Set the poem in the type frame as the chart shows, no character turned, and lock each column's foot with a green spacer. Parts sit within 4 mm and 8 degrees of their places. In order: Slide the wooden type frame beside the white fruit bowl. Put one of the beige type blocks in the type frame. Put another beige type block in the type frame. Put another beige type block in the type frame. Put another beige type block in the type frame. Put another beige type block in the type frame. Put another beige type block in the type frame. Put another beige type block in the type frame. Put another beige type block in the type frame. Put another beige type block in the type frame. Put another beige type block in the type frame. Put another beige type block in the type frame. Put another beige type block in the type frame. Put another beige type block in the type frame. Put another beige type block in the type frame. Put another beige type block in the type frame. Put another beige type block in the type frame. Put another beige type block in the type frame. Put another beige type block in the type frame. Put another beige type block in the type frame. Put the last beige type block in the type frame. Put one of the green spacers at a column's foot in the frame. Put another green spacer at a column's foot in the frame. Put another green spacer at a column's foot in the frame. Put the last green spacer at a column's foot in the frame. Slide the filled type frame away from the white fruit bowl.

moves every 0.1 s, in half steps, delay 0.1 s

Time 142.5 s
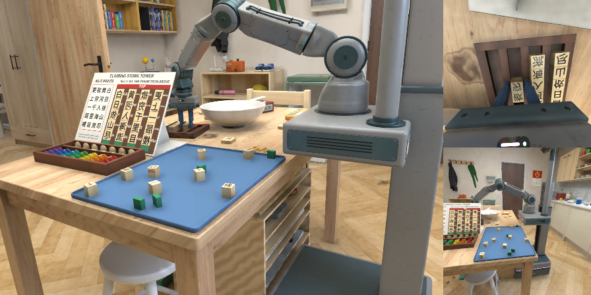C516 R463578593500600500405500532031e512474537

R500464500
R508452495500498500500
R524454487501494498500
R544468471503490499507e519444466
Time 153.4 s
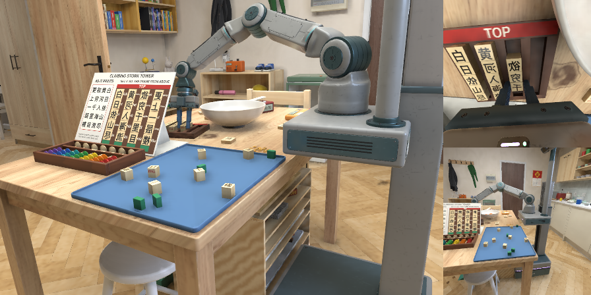C516 R461577586492597476595500469033e538478575

R500478500
R503460499500502500500
R509454488500514500500
R518464475500528500507
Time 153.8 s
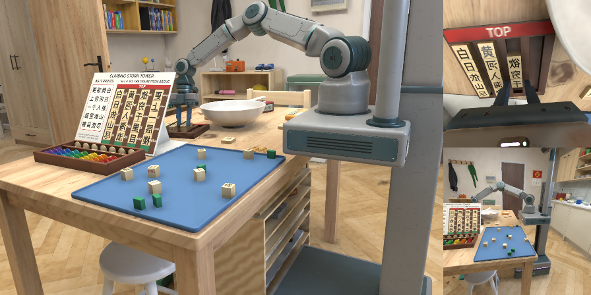C516 R461572586492597476595500467031e540472573

R528478459503550499500
R538492443503568499500
R548498426503584499500
R553498417501594496500
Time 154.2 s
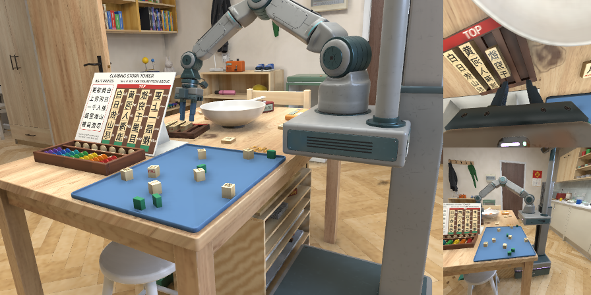C516 R467568578485597481579500439038e544460568

R556498416501598496500
R556500416501600496500
R556500416499600496500
R557498414498600495500
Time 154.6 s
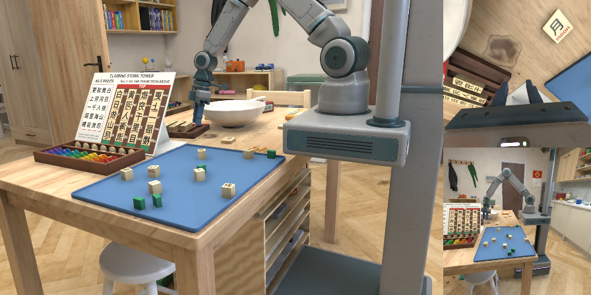C516 R478569561479598496521500402038e543442548

R557498414498600495500
R557500414498600495500
R554500415498600495500
R554500415497600497500
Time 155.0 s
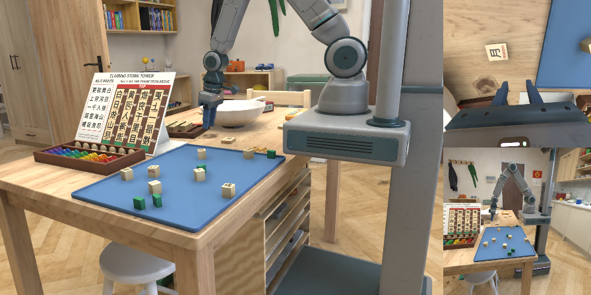C516 R492568541486599510443500418038e538433513

R557500414494600498500
R557500414494600498500
R556502416494598498500
R555502413496598499500
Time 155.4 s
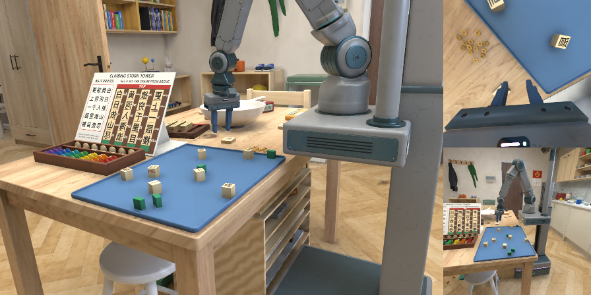C516 R504568524496599513403499477038e541433490

R557504414496600501500
R556506416496598501500
R551510425495590502500
R543512433495578502500
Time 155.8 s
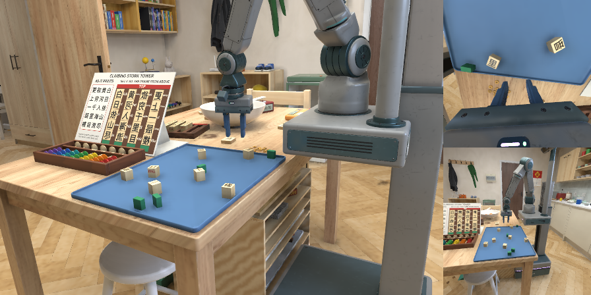C516 R516569506505599510411500546038e546433474

R535514451496560501500
R525514466497542501500
R511510483
R504502495500506500500
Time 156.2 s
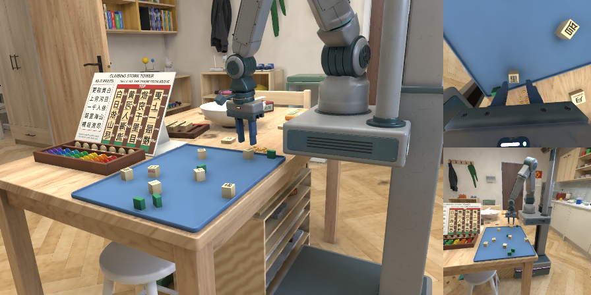C516 R522572497507600506434500575038e548434470

R500500500
hold
hold
hold
R502516501
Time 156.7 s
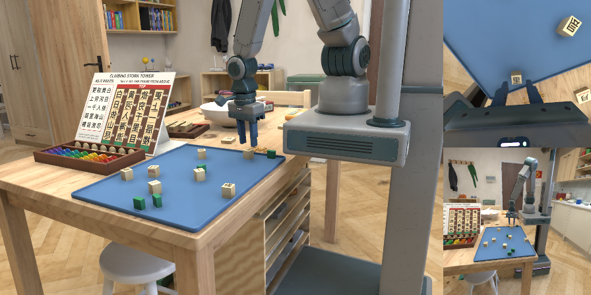C516 R522572497507600506436500577038e548435469

R503532499
R502538501
R500530500
R502518501
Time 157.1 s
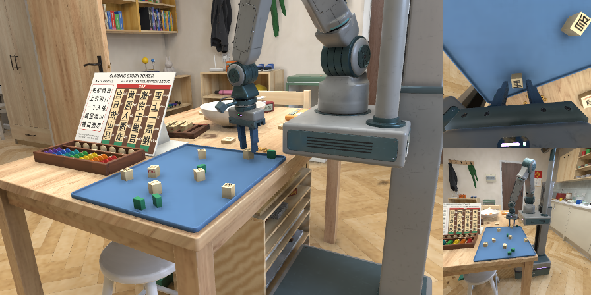C516 R522577496507600506436500577038e543437470

hold
hold
hold
R500500500500498500500
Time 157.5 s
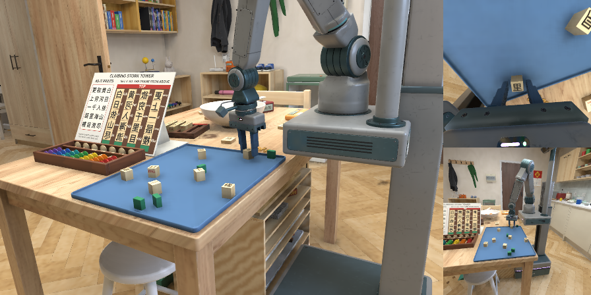C516 R523580496507600506436500577038e540439471

hold
hold
R500498500500500500478
hold
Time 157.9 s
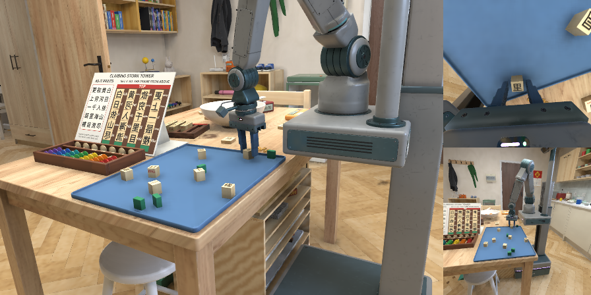C516 R523580496507600506435500576038e540439471

R500500500
hold
R500488500
R500468500
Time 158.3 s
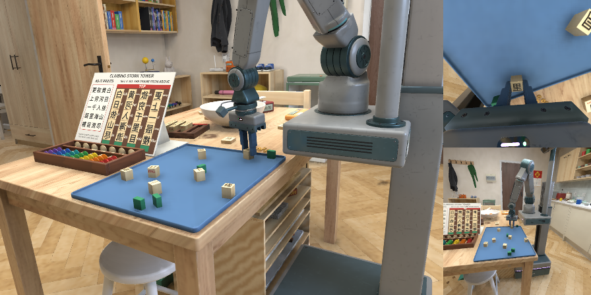C516 R523579496507600506435500576023e541438471

R499452502500498500490
R496448505500494500500
R488454515500482500500
R480464527500468500500
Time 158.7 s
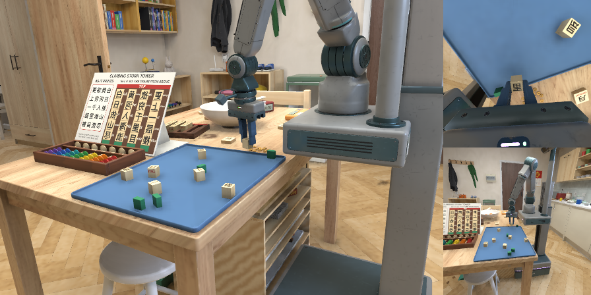C516 R522569498506600506431500572023e551432470

R470478542501450498500
R459490555501432498500
R451498565500418500500
R446500574500410500500
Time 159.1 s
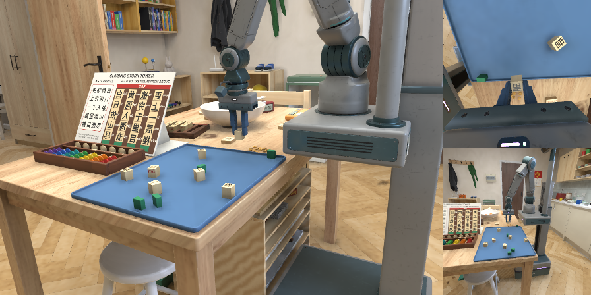C516 R513566508503600508406501534023e547431480

R444500578500406500500
R444498578502404501500
R443498575502404501500
R445498576500404500500
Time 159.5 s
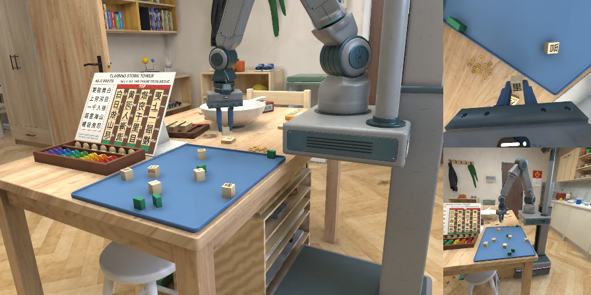C516 R503566522498600509403500474023e542431492

R444500578500404500500
R444500578500404500500
R445500576500404500500e486518586
R443500575500404500500
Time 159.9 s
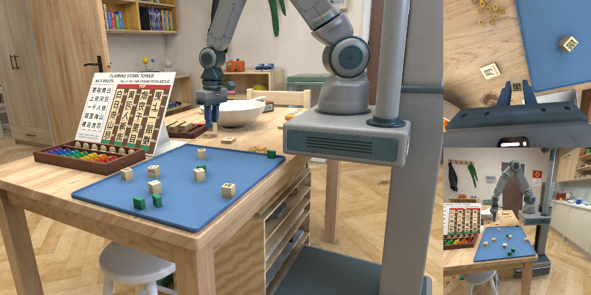C516 R491566538493600505442500418023e538433511

R443500575502404501500
R444500578502404501500
R445500576500404500500
R445500576500404500500
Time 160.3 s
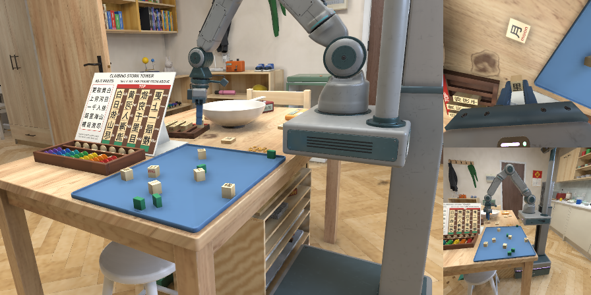C516 R478566555492600498517500401023e536441534

R445502576500404500500
R443504575502404501500
R446508572502410501500
R453508566502418501500
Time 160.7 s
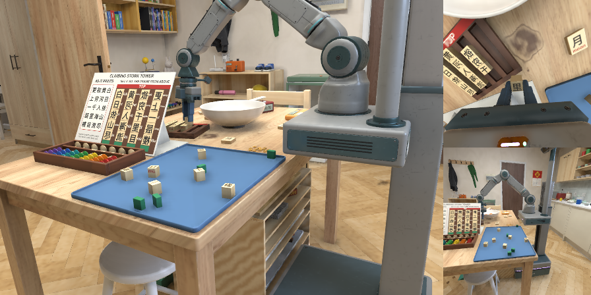C516 R467566569494600494570500429023e534450548

R462510552500434500500
R471510538500452500500
R484510522502470501500
R493504508
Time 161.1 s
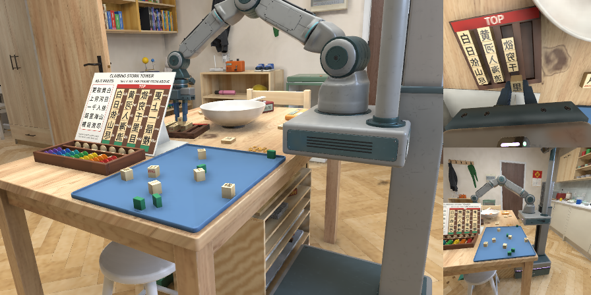C516 R459569580497600492594500467023e531463559

hold
hold
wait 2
R500514500
R500528500500502500500
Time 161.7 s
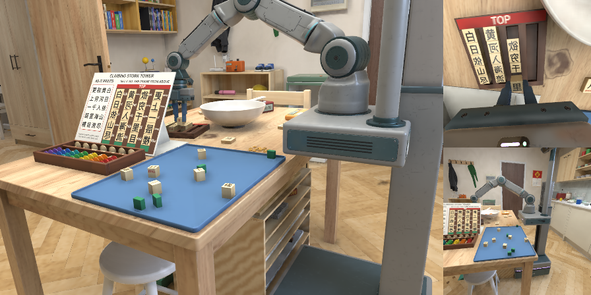C516 R459569580497600492595500468023e531463559

R499536497
R500534500
R502524505
R504512512
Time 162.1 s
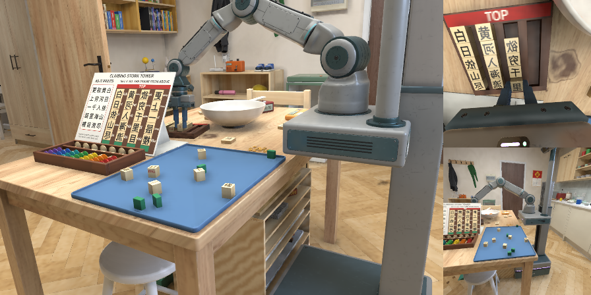C516 R459576580497600492594500467023e529467559

R505504515
R507500517
R507500517
R507500517
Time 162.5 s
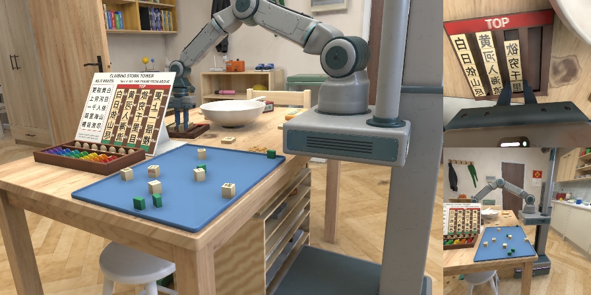C516 R460577583497600492594500467023e530468561

R505500515
R505498515
hold
R501502503
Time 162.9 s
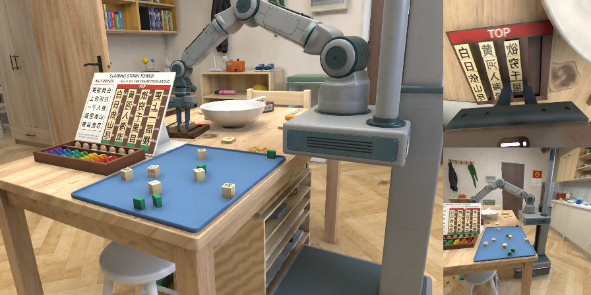C516 R461577586497600492594500467023e531469562

R500506500
R500508500
R502506501
hold
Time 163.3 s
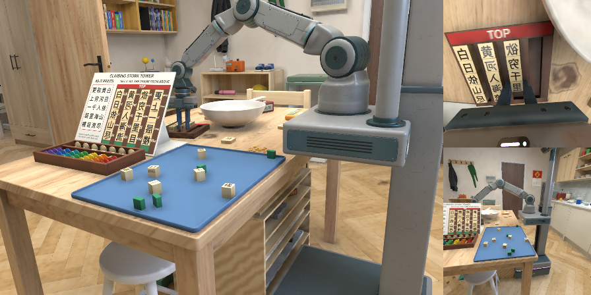C516 R461578586497600492594500467023e530470563

hold
R500502500500500500510
R500502500500500500508
hold
hold
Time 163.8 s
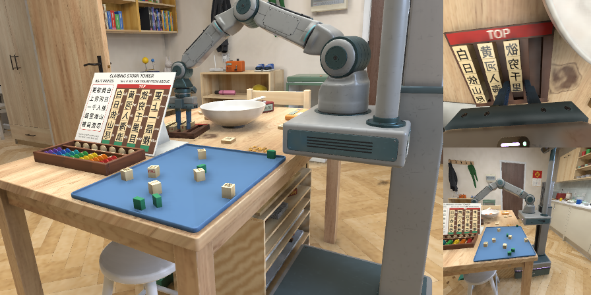C516 R461578586497600492594500467031e531470563

R500488500
R500466500
R506450494
R518454481
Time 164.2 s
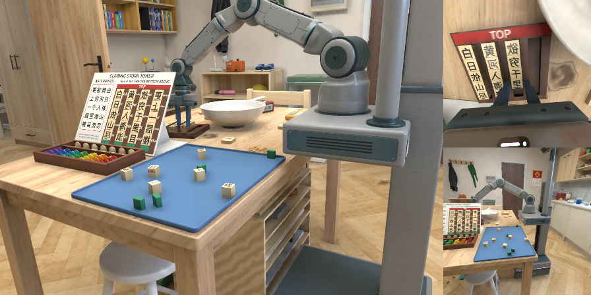C516 R461574586497600492594500467031e531468562

R531468460501500498507
R546486438
R556496416503498499500
R563500402
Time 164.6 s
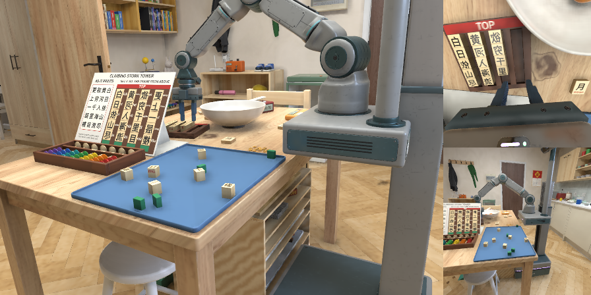C516 R471568574497600493594500467038e537454556

R561498390
R557500384501498498500
R547500381
R537500375501498498500
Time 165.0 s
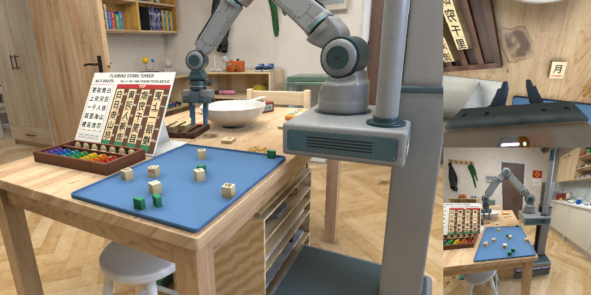C516 R482568554498600495595500468038e540445548

R525500373501498498500e490468422
R515500371503496499500e484476420
R501500373e481486423
R489500373
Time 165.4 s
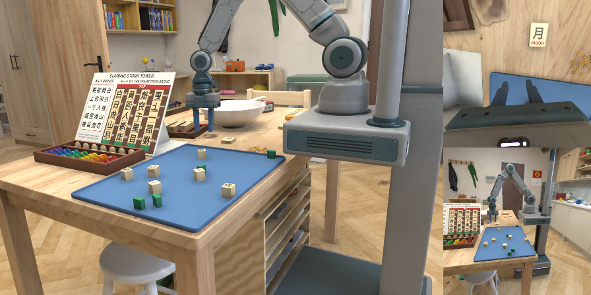C516 R486568524499600497595500470038e537437528

R475500374501498498500
R464500376
R452500380
R442500385503498499500
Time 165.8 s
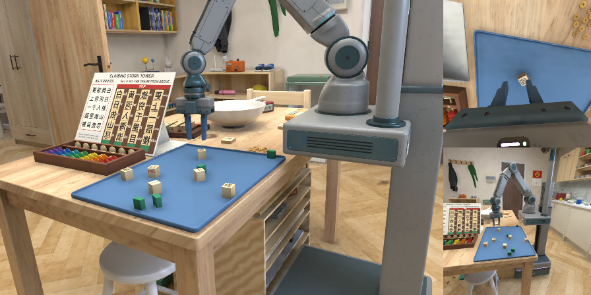C516 R481568501500600498596500471038e533438517

R433500391
R426504394502498501500
R424508404500498500500
R428510417500498500500
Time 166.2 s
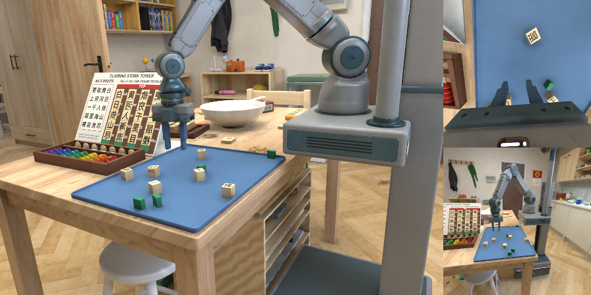C516 R467569478500600499596500472038e524445503

R440514436502498501500
R454516456
R473514475
R488506491
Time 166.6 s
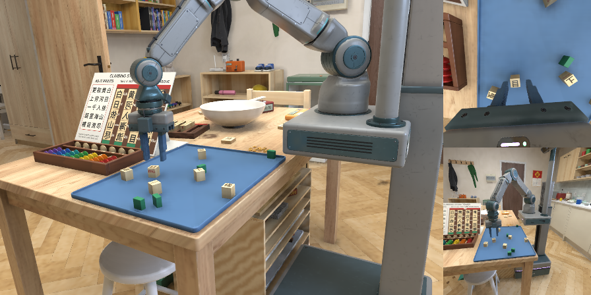C516 R455572466501600501596500473038e516457494

hold
R500498500
hold
hold
R501516498
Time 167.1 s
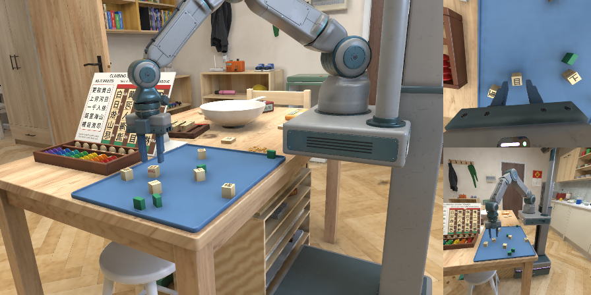C516 R455572465500600500596500473038e516457494

R499532497
R501538498
R500530500
R502516501
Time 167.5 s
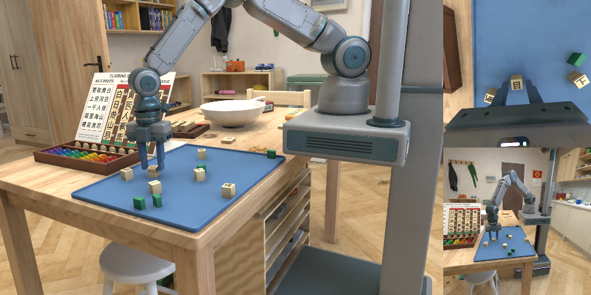C516 R455579465500600500596500473038e513461493

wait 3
R500500500
hold
hold
R500500500500500500478
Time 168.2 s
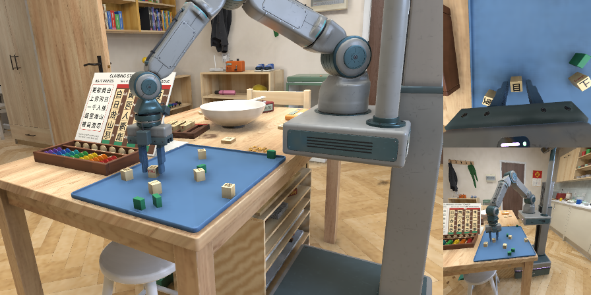C516 R455580465500600500596500473038e513461493

hold
hold
hold
R500488500
R500468500500500500490
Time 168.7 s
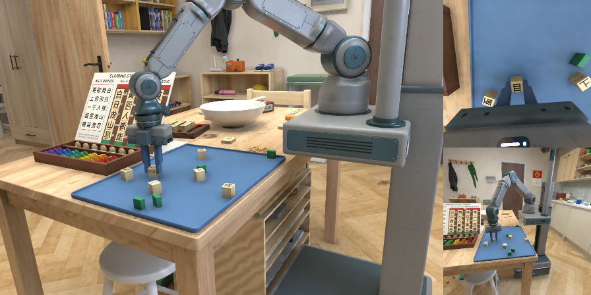C516 R455580465500600500596500473023e513461493

R503450503
R505446510
R513452524
R524464540500502500500
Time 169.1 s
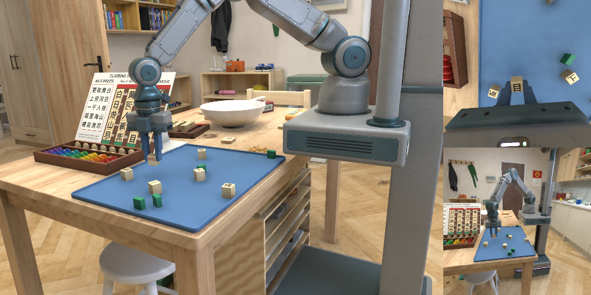C516 R455570466500600500596500473023e516456494

R537476562
R550490584
R558498604
R563500614501502498500
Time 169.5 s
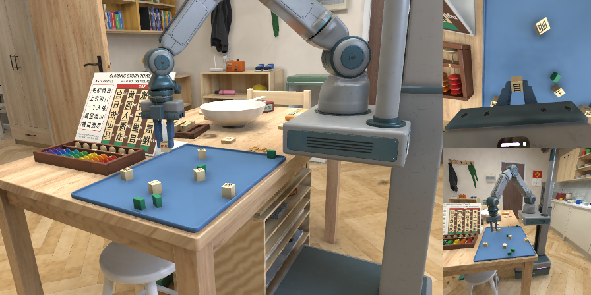C516 R464566481500600500596500473023e523447502

R563498621
R560500622e538470559
R555500624500502500500e536476558
R552500627e535482562
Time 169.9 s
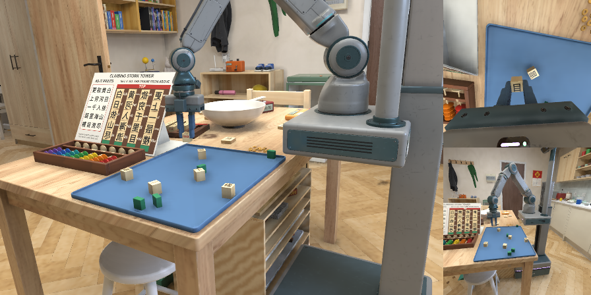C516 R477566509500600500596500471023e532439518

R547500630
R540500631501502498500
R529500632
R519500635
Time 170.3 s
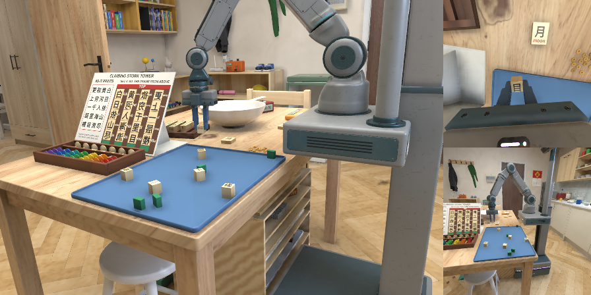C516 R485566536500600500595500470023e539437532

R504500635
R484500632500502500500
R457500625
R433502614502502501500
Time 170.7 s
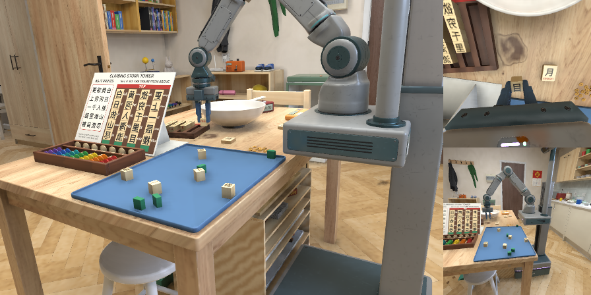C516 R482566563500600499595499469023e540444547

R415504593
R408508567502502501500
R417512542
R436514524
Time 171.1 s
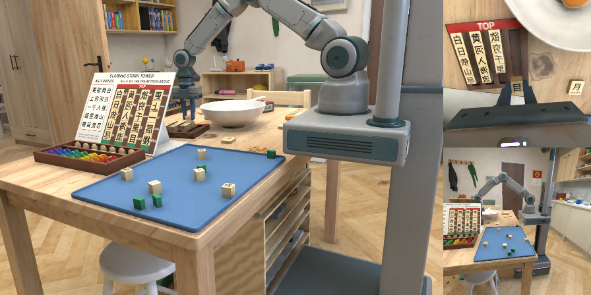C516 R464567579501600500595499468023e532458554

R462510512
R484504503
hold
hold
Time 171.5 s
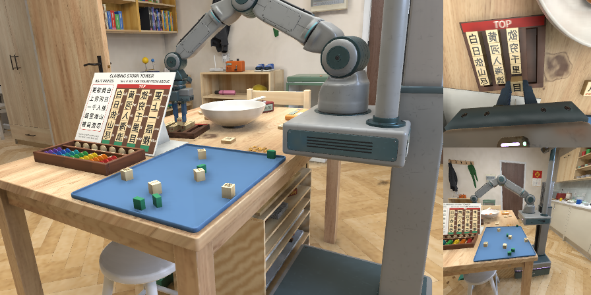C516 R459569580500600500595500468023e529462554

R500500500
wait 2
R500514500
R500526500
R500532500
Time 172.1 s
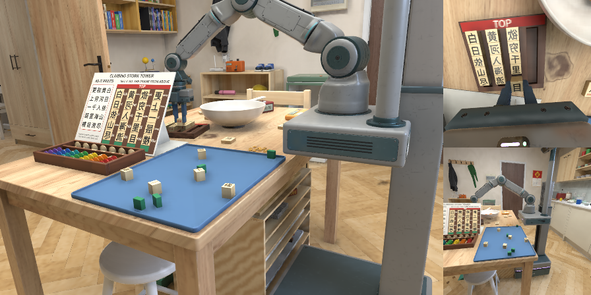C516 R459571580500600500595500468023e528463554

R499528502
R501522503
R501520503
R501516503
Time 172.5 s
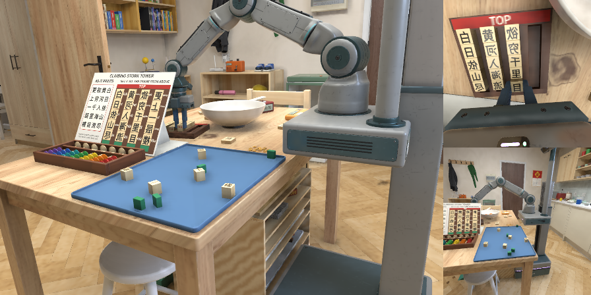C516 R459576581500600500595500468023e527466556

R501510503
hold
R500502500
hold
hold
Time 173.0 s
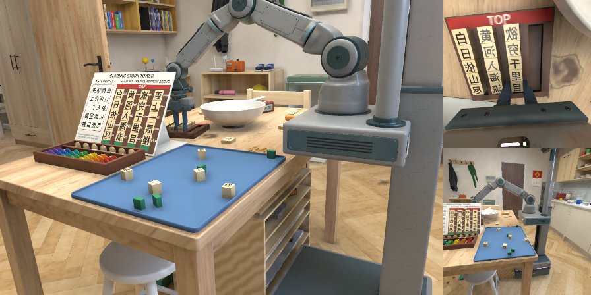C516 R460578581500600500595500468023e526467556

R500502500500500500510
R500502500500500500508
hold
hold
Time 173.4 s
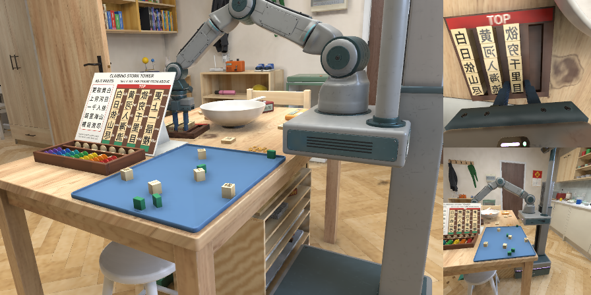C516 R460578581500600500595500468031e526468556

R500486500
R500464500
R510450497
R525454490
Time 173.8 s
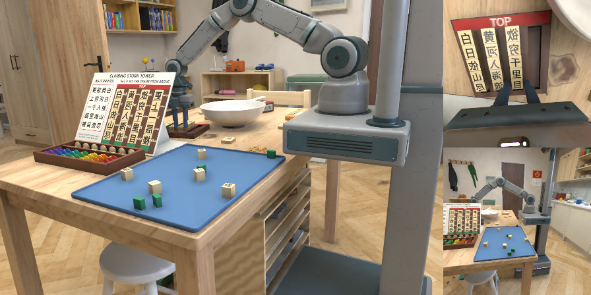C516 R460574581500600500595500468031e527466556

R546470478500498500507
R570486466500496500500
R586496450500492500500
R595498432500490500500e542434466
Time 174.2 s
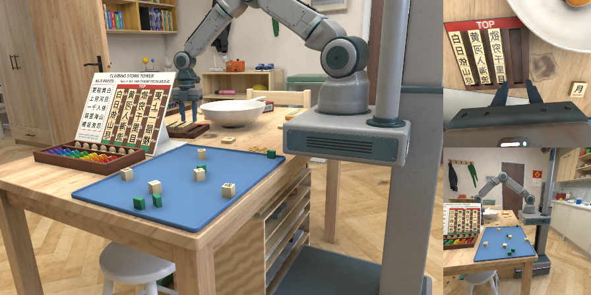C516 R471568576500600500596500470038e534455553

R589498413498488499500e535438455
R574498397499486497500e525446449
R549500384501482498500
R524502375500480500500
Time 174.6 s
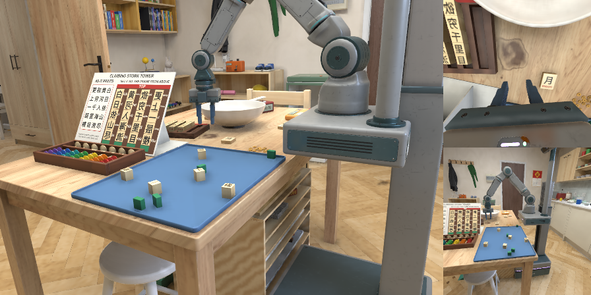C516 R488568557500600500598500479038e541442545

R500500370498480499500
R480500374498478499500
R462500376499476497500
R450500380500474500500
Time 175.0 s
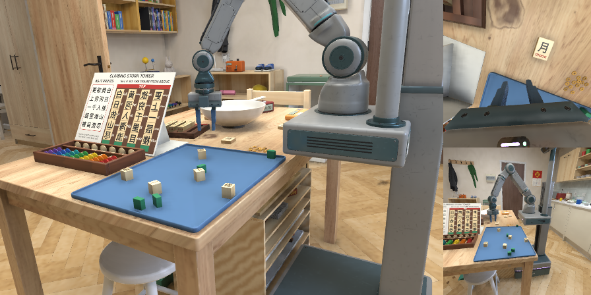C516 R487568531500600500600500495038e539437533

R440500385500472500500
R436500390500470500500
R429500391498468499500
R424500394500466500500
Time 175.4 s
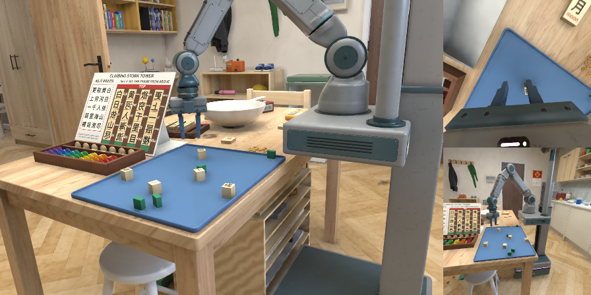C516 R473568504501600500598499519038e528443520

R420500397500464500500
R419500400499460502500
R417502402499460502500
R413504405499458502500
